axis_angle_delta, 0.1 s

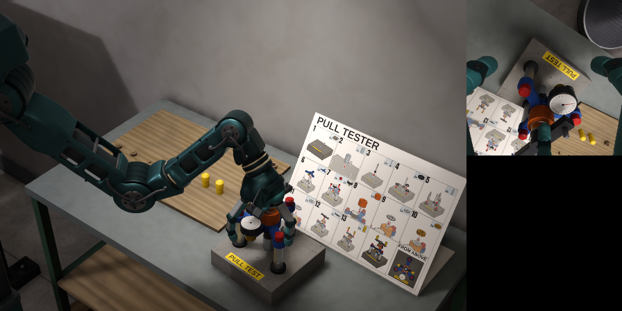R 352 -431 224, 1 -1 -100, 1 100 -1, 117, tips 0 -67 152, 58 33 153, -58 33 152. Base. Camera -565 -1063 1271, 63 49 -61, 61 -79 -1

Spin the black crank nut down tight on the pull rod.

position: 0.0 2.5 -0.1; rotation: 0.56 0.69 0.46 0.4; gripper: 11.6; thumb: 0.0 0.0 0.0; index: 0.0 0.1 0.0; middle: 0.2 -0.1 0.1
base: 0.0 0.0 0.0
